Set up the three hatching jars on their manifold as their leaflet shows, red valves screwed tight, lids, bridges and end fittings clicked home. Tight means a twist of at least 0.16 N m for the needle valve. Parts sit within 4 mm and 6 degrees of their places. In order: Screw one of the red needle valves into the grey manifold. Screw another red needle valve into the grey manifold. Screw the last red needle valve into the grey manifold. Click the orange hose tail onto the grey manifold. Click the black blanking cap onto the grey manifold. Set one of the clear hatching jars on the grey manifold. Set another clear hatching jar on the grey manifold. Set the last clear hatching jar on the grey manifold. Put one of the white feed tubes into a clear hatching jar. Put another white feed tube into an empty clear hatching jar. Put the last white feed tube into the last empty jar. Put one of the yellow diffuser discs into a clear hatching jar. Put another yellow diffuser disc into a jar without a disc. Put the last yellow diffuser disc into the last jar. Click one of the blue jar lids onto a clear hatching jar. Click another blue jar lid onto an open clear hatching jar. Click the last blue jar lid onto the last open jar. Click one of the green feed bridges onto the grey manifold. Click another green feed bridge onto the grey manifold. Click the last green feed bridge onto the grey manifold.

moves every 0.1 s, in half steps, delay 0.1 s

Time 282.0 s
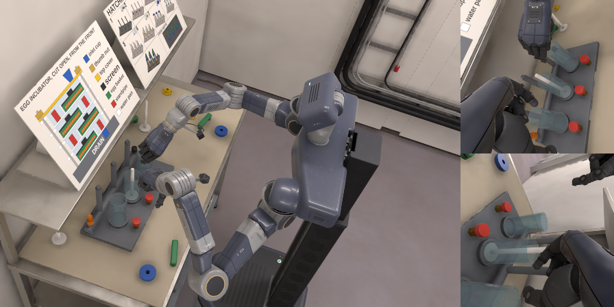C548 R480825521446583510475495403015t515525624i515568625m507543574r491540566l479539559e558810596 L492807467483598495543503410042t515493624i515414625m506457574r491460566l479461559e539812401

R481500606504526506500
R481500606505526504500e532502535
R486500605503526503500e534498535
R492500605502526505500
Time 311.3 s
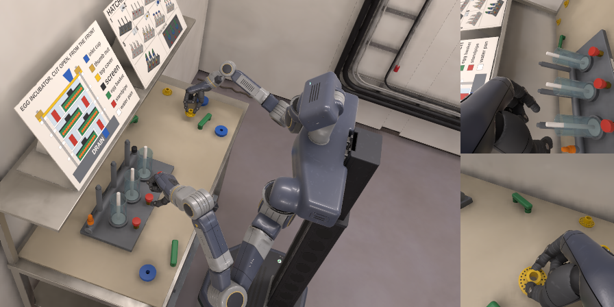C548 R519856615491586450401499515005t514532624i516562625m506544566r491540559l480538554e616841611 L492807466442581505517518403025t514481624i515425626m507456574r490460566l479461560e555825395

R471454415499496502500
R470454411
R472454411500498500500
R472454411
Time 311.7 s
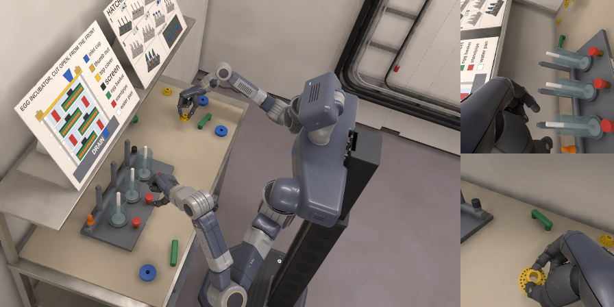C548 R512847597492586450401498513005t514532624i516562625m506544566r491540559l480538554e611839612 L492807466442581505517518403025t514481624i515425626m507456574r490460566l479461560e554825395

R472452411499498502500e454478509
R472452411497496501500e450472510
R472454411e443470505
R471454413500498500500e438470501
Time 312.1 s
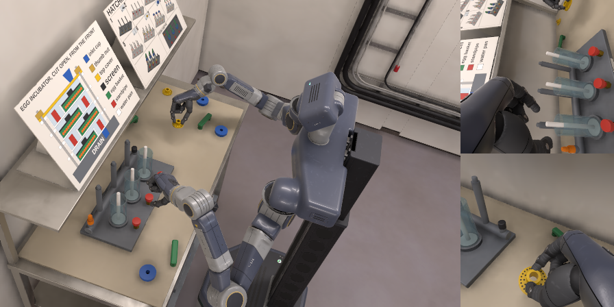C548 R506837578493586450401498511005t514532624i516562625m506544566r491540559l480538554e602835613 L492807466442581505517518403025t514481624i515425626m507456574r490460566l479461560e554825395

R472454411499498502500e434466495
R472454411499498502500
R474454412500496500500
R471456413
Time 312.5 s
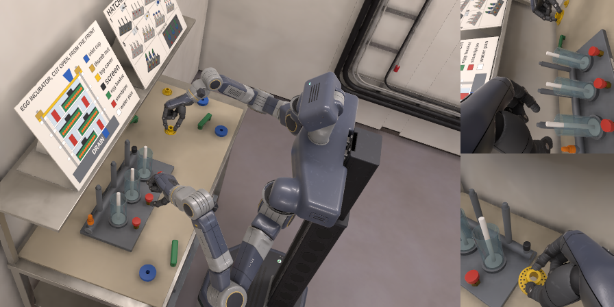C548 R499827559493586450400498510005t514532624i516562625m506544566r491540559l480538554e587828613 L492807466442581505517518403025t514481624i515425626m507456574r490460566l479461560e554825395

R470456413499498502500e428456474
R470458411499498502500e432454471
R468462410500496500500
R464470411
